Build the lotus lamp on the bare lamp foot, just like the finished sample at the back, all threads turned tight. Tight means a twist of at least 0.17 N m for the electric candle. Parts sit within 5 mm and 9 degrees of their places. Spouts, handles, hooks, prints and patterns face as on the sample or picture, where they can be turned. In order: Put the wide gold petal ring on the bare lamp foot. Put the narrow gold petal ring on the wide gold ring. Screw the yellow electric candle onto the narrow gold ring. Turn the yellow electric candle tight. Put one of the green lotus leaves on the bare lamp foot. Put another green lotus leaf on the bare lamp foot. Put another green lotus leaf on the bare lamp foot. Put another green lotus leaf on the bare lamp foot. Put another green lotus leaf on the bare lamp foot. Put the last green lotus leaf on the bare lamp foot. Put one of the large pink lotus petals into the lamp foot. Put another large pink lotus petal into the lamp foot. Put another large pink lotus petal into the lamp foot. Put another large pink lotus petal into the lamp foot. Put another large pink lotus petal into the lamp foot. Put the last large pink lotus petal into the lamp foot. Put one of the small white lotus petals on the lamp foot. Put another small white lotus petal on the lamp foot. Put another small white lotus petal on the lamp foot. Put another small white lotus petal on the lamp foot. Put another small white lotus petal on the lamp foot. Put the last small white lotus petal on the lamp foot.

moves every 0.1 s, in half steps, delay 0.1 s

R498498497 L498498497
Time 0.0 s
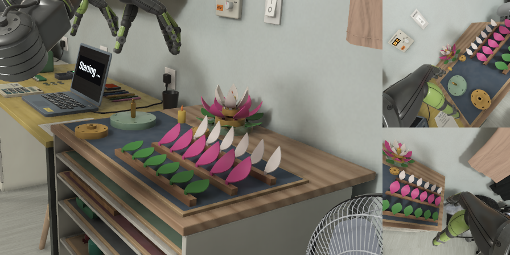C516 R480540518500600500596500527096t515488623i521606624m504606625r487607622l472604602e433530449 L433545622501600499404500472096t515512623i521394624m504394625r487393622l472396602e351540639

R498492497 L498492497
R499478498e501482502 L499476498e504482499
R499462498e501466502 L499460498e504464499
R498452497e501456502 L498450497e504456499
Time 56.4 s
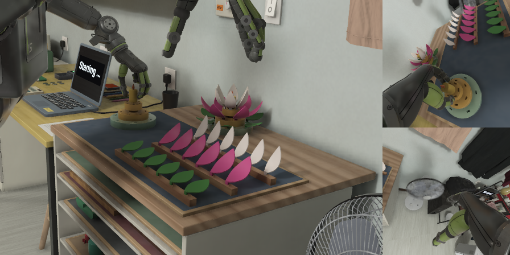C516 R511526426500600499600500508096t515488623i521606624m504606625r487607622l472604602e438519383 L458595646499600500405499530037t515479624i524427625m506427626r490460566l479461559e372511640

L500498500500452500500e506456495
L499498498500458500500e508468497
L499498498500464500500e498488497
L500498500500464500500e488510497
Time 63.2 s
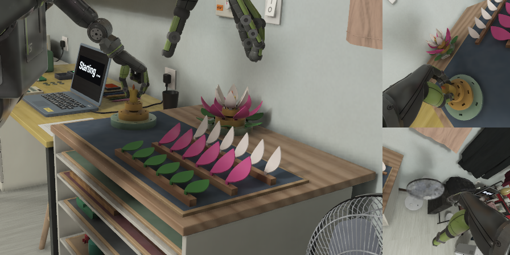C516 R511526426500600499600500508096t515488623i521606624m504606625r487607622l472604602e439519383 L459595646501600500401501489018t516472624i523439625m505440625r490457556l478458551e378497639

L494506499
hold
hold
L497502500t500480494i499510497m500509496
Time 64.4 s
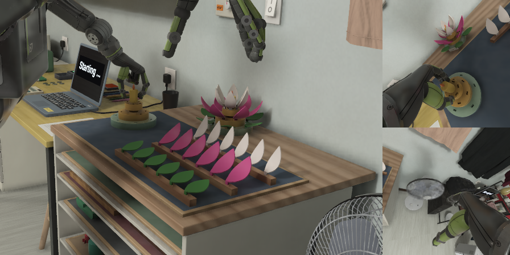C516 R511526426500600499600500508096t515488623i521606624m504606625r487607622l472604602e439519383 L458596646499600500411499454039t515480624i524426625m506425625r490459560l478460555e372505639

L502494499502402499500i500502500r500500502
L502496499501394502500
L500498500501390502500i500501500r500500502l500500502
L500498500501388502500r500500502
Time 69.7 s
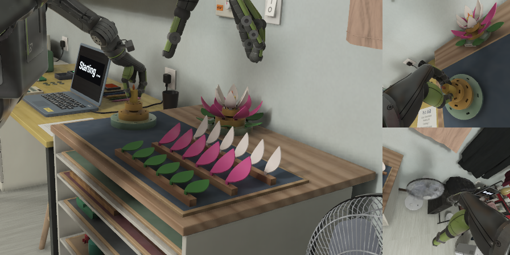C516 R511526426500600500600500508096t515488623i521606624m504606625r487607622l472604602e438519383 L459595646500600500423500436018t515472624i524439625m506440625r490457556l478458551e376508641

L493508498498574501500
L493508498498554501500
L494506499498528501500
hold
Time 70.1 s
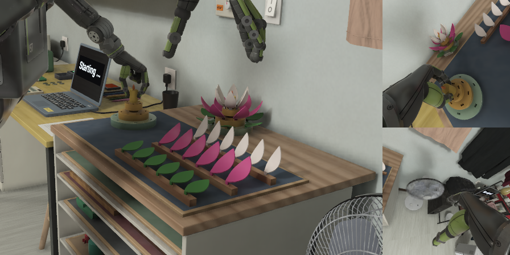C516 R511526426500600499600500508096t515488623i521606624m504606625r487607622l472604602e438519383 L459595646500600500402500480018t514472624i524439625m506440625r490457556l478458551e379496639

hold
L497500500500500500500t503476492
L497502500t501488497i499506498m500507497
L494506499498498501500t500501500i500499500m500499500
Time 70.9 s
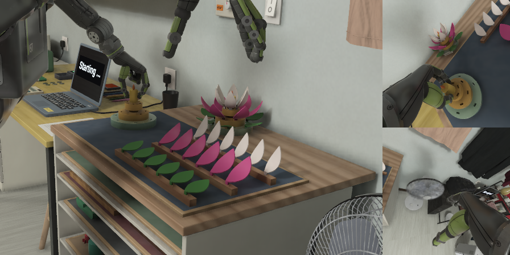C516 R512526426500600499600500508096t515488623i521606624m504606625r487607622l472604602e439519383 L458596646499600500404499471029t514477624i524433625m506433625r490458556l478459551e376499639

L499496498500430500500t501502500i499492500r500502507l501503504
L499494498501408502500i500498500m500498500l501501505
L502492499503398500500i500501500m500502500
L501494502503394500500r500500502l500500503
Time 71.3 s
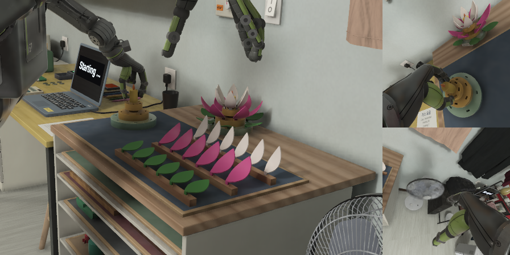C516 R511526426500600499600500508096t515488623i521606624m504606625r487607622l472604602e439519383 L458595646499600499433499426039t515479624i524426625m506425625r490460562l478461556e374508640

L500496500501392502500r500500502
L500498500501392502500r500500502l500500502
L499500498501392502500r500500502
L499500498500392503500l501500501
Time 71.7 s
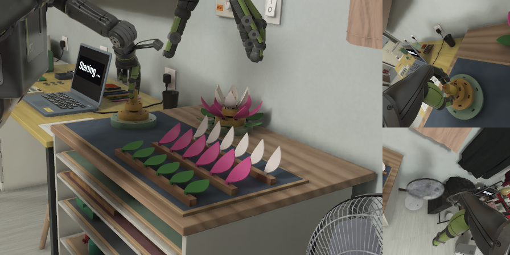C516 R511526426500600499600500508096t515488623i521606624m504606625r487607622l472604602e439519383 L458595646501600500508500400037t515479624i524427625m506427625r490460565l478461559e390517645

L499500498500394503500
L498500497500396503500
L499500496500414503500
L499498498501440502500
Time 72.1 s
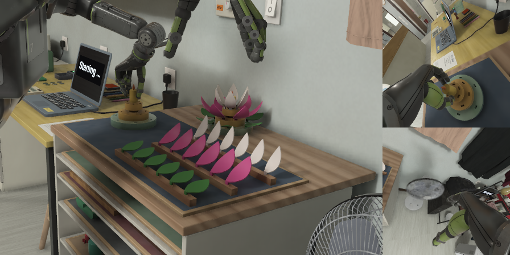C516 R512526426500600499600500508096t515488623i521606624m504606625r487607622l472604602e438519383 L459595646500600500580500440037t515479624i524427625m506427625r490460566l479461559e409524646

L497498500500470500500
hold
L497498500500498500500
hold
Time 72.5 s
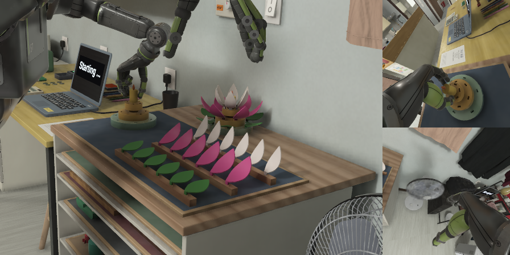C516 R511526426500600499600500508096t515488623i521606624m504606625r487607622l472604602e438519383 L458595646500600500588500452037t515479624i524427625m506427625r490460566l479461559e410525646

hold
Lt500496500i500504500m500505500
hold
Lt500496500i500504500m500505500
Lt500497500i500504500m500505500
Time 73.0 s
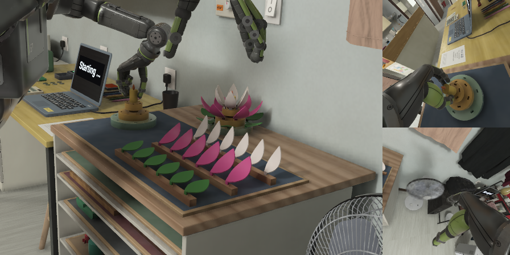C516 R512526426500600499600500508096t515488623i521606624m504606625r487607622l472604602e438519383 L459595646499600500588501452031t515477624i524430625m506431625r490460566l479461559e411525646

Lt500497500i500504500m500505500
Lt500501500i500504500m500505500
Li500504500m500505500
Li500504500m500505500
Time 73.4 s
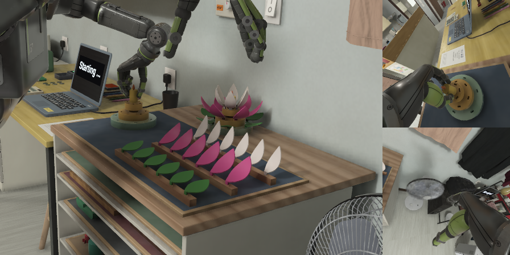C516 R512526426500600499600500508096t515488623i521606624m504606625r487607622l472604602e438519383 L459595646499600500588500452024t515475624i524435625m506437625r490460566l479461559e411525646

Li500504500m500501499
Li500505500m500500499
Lt500499500i500501500m500502499
Lt501489498i499504498m500507498r500500499l500500499
Lt502479495i498509497m500511496r500500497l500500497
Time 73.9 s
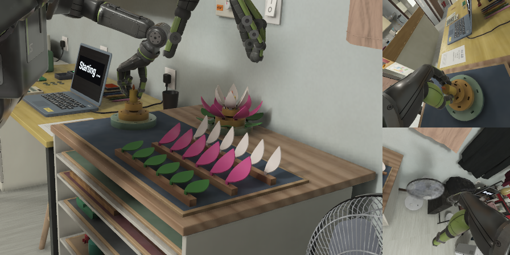C516 R511526426500600499600500508096t515488623i521606624m504606625r487607622l472604602e439519383 L458595646499600500588501452022t515476624i524439626m506439625r490460566l479461559e410525646

Lt502479494i498510496m500511495
Lr500500497l501499497
Lt501481495r500500497
Ll501499498
Lr500500497l500500498
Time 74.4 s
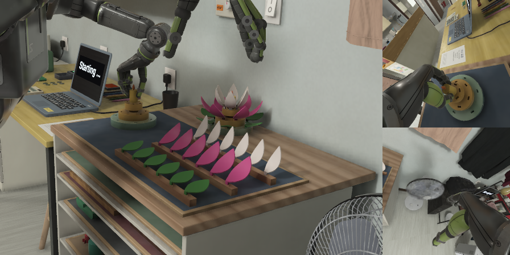C516 R511526426500600499600500508096t515488623i521606624m504606625r487607622l472604602e439519383 L458595646499600500588501452019t515473624i524439625m507440625r490460561l479460555e410525646

hold
Li499510497m499511495r500499497l500500498
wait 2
L499502498500502500500i498509497r500499498l500499498
L499504498500506500500
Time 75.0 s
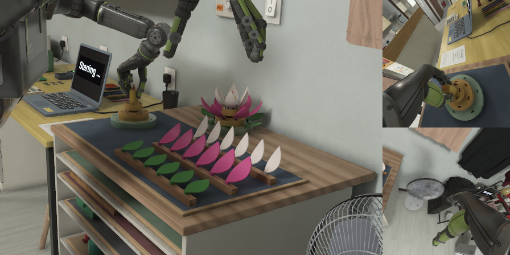C516 R511526426500600499600500508096t515488623i521606624m504606625r487607622l472604602e438519383 L458595646499600500588500452018t515473624i524440625m507440625r490459557l479460552e410525646

L500506500500520500500t502480494i498510497m499512495r500499499
L500508500500540500500t502477492i498511496m499513494r499498499l500499500
L497506500499564498500t502474491i497513495m499514493
L497506500497584500500t502473491m499515493
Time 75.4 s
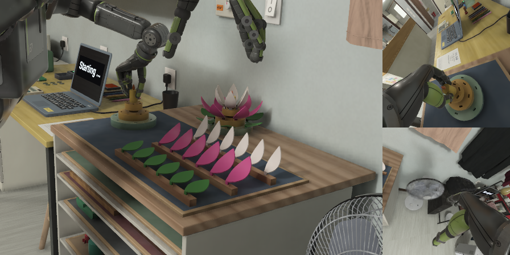C516 R511526426500600500600500508096t515488623i521606624m504606625r487607622l472604602e438519383 L458595646500600500570500428018t515473624i524440625m506440625r490457556l478458551e407524646

L497508500498594501500
L499508498498596501500
L498506497498596501500
L498508497498596501500
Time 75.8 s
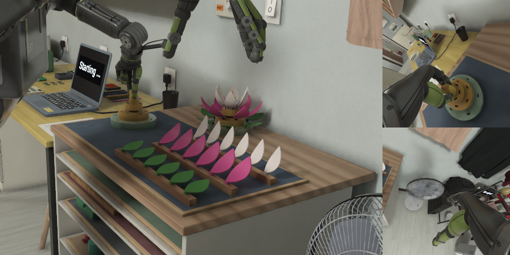C516 R511526426500600500600500508096t515488623i521606624m504606625r487607622l472604602e438519383 L459595646500600500515500401018t515473624i523440625m506441625r489457556l478458551e398520646

L496508498497596500500
L495508496497596500500
L495508496498594501500
L495508496498596501500
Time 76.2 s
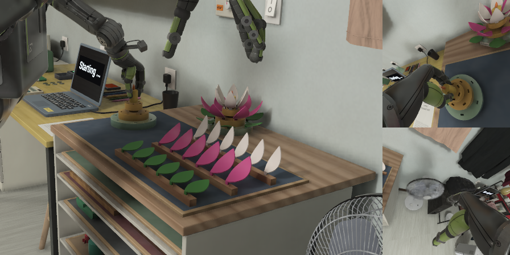C516 R511526426500600500600500508096t515488623i521606624m504606625r487607622l472604602e438519383 L459595646500600500446500416018t516473624i523439625m506441625r489457556l478458551e382510643

L495510496498596501500
L493508498498586501500
L493508498498568501500
L494508499498546501500
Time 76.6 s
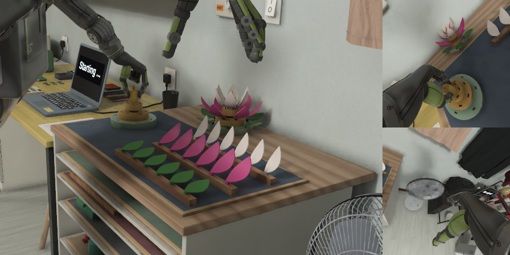C516 R511526426500600499600500508096t515488623i521606624m504606625r487607622l472604602e438519383 L459595646500600500406500467018t516472624i523439625m505440625r489457556l478458551e377499639

hold
hold
L494508499500500500500t501474491
hold
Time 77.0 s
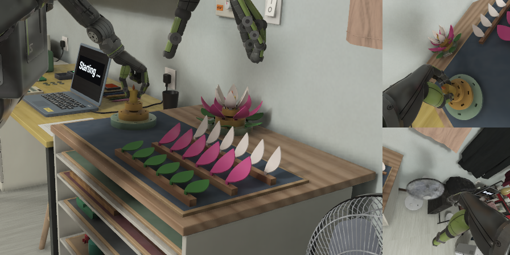C516 R511526426500600499600500508096t515488623i521606624m504606625r487607622l472604602e438519383 L459595646500600500402500481018t516472624i523439625m505440625r489457556l478458551e382493639

hold
hold
L497504500t500485496i499508498m500509497
L494506499500498503500t500499500i500501500m500501500
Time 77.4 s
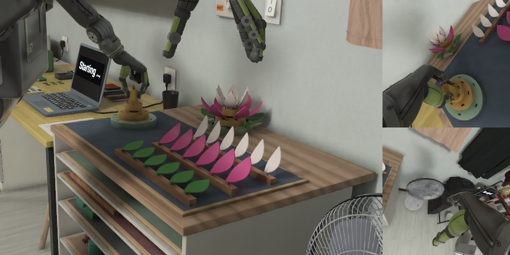C516 R511526426500600499600500508096t515488623i521606624m504606625r487607622l472604602e438519383 L459595646501600500402501481018t515473624i523439625m505440625r489457556l478458551e381494639

L494508499500496503500t500502500i500498500m500498500
L494508499498490501500t500504500i500496500m500496500
L493506500498476501500t500508500i500490500m500488500r500501502l500501501
L494502499500456503500t500506500i500489499m500487499r500502504l501502503
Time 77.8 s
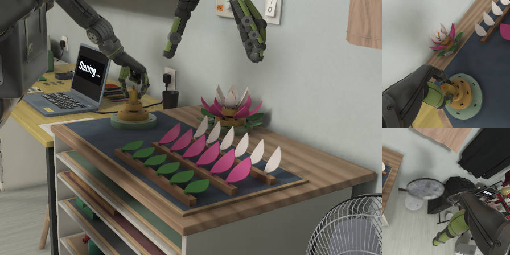C516 R511526426500600499600500508096t515488623i521606624m504606625r487607622l472604602e438519383 L459596646500600500403500474025t515476624i524435626m505436626r489457556l478458551e380495639

L499496498501428502500t500503500m501491499r501503505l501502506
L500494497501406502500i500498500m501498500r500501506l501501503
L502494499503396500500t500499500l500500502
L500496500503392500500r500500504l500500502
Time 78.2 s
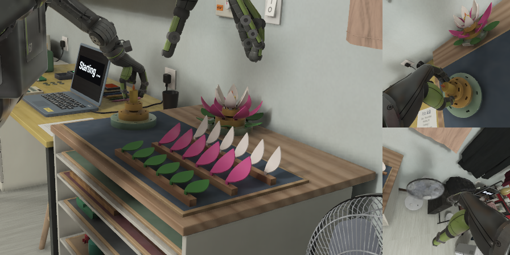C516 R511526426500600499600500508096t515488623i521606624m504606625r487607622l472604602e439519383 L458596646499600499434498425039t515480624i524426625m506426625r490460562l478460556e376505641

L500496500501392502500i500501500m500501500r500500502
L500498500502394503500r500500502
L500500500502394503500l501500501
L497500500501394502500
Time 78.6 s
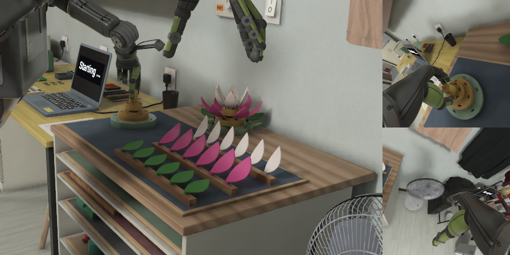C516 R511526426500600499600500508096t515488623i521606624m504606625r487607622l472604602e439519383 L459595646500600500509500400038t515479624i524427625m506427625r490460565l478460558e392516646

L498498497501392502500l500500501
L499498498500396503500l500501501
L499500498500418503500
L499500498501444502500
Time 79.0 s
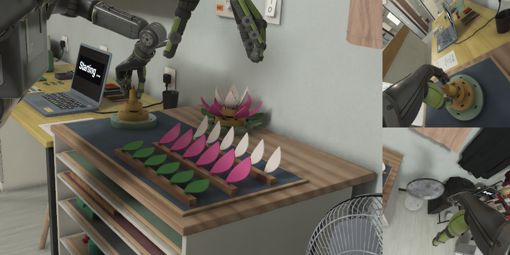C516 R512526426500600499600500508096t515488623i521606624m504606625r487607622l472604602e438519383 L459595646499600499577500436037t515479624i524427625m506427625r490460566l478461559e407524646

L499500498500470500500
hold
hold
L497498500
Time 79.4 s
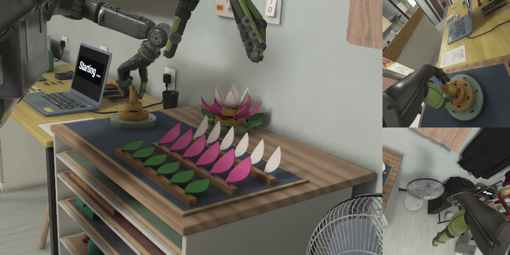C516 R511526426500600499600500508096t515488623i521606624m504606625r487607622l472604602e438519383 L459595646499600499588501452037t515479624i524427625m506427625r490460566l478461559e411526646

Lt500496500i500505500m500505500
hold
Lt500496500i500505500m500505500
Lt500496500i500505500m500505500
Lt500496500i500505500m500505500
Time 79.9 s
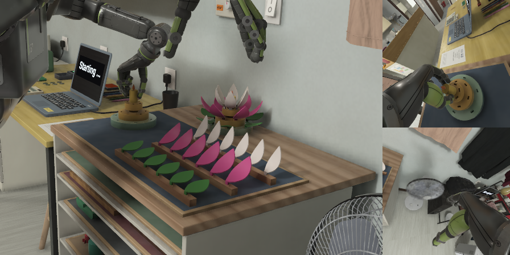C516 R512526426500600499600500508096t515488623i521606624m504606625r487607622l472604602e438519383 L459595646499600499588501452029t515476624i524432625m506432625r490460566l478461559e410526646

Lt500501500i500505500m500505500
Li500505500m500505500
Li500505500m500505500
Lt500494499i499502499m500502499
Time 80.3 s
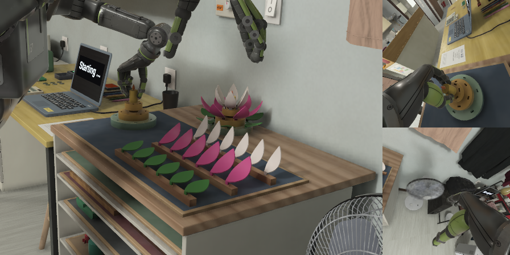C516 R512526426500600499600500508096t515488623i521606624m504606625r487607622l472604602e439519383 L458595646499600499588501452023t515475624i524438626m506438626r490460566l478461559e410526646

Lt501483496i499506497m499506496r500500498l501499498
Lt502473492i498511496m499510495r500500497
L499498498t502472490i498513495m499512494l501499497
Li498514495m500513494r500500497
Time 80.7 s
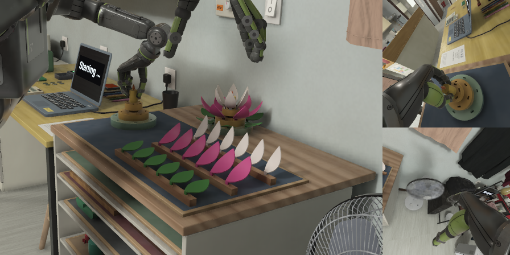C516 R512526426500600499600500508096t515488623i521606624m504606625r487607622l472604602e439519383 L459595646499600499588501452019t515473624i524439625m506439625r490459564l479460558e410526646

Lr500500497l500500498
Lt502474491l500500498
Lr500500497l500500498
hold
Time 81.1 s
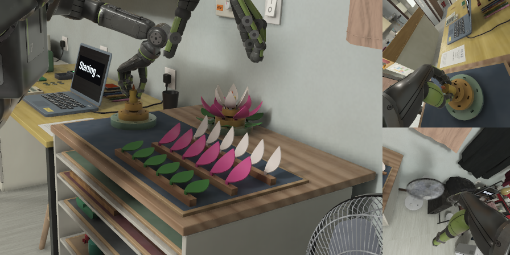C516 R511526426500600499600500508096t515488623i521606624m504606625r487607622l472604602e438519383 L459595646499600499588501452018t515472624i525439625m507439625r490460561l479460555e411526646

Lr500499497l500499498
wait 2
L497500500500502500500t503473490r500499498l500499498
L497504500500506500500
L497506500500522500500
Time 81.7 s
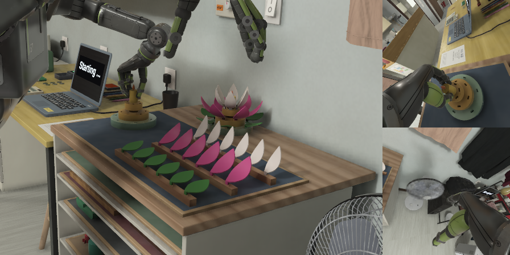C516 R512526426500600499600500508096t515488623i521606624m504606625r487607622l472604602e438519383 L459595646499600499587501451018t515472624i525440625m507439625r490459557l478459552e411526646

L497508500500542500500
L497508500498566501500
L497506500497586500500
L496506501497594500500
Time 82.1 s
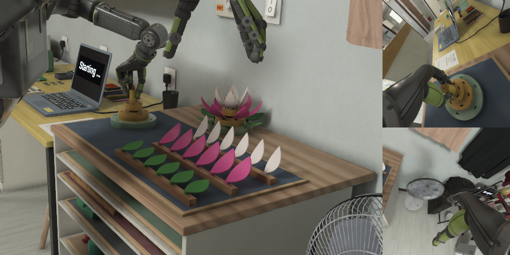C516 R511526426500600500600500508096t515488623i521606624m504606625r487607622l472604602e439519383 L459595646499600500562501422018t515472624i525440625m507439625r490458556l478458551e404523646

L497508500497596500500
L497508500498596501500
L497508500498596501500
L496508498497596500500
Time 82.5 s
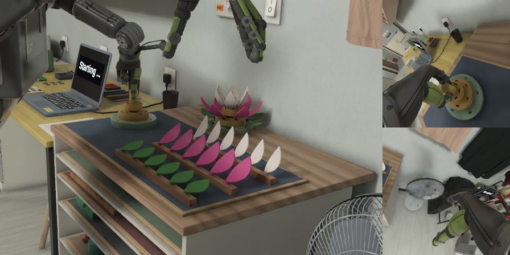C516 R511526426500600500600500508096t515488623i521606624m504606625r487607622l472604602e439519383 L459595646499600500504500400018t515472624i525440625m507439624r490458556l478458551e394517646

L496508498497596500500
L496508498497596502500
L496508498497596502500
L496508498497594500500
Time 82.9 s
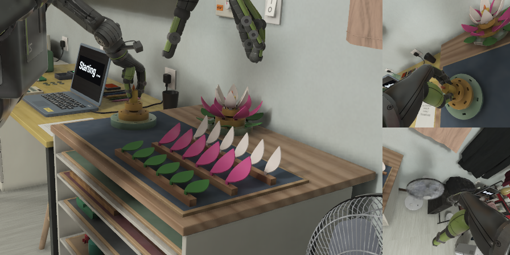C516 R511526426500600500600500508096t515488623i521606624m504606625r487607622l472604602e438519383 L459595646499600500437499422018t515472624i525439625m507439625r490458556l478458551e381505642

L496508498497584500500
L496508498498566501500
L496508498498544501500
hold
